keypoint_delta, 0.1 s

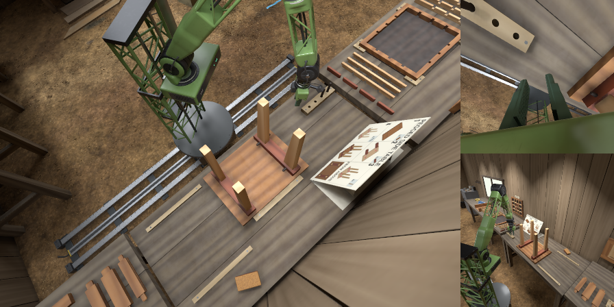R 195 1047 674, -7 100 -3, -6 -3 -100, 31. Base. Camera 1157, -12 92 37, 99 13 0

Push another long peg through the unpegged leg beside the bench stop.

R507491520536499502527501503 B500500500
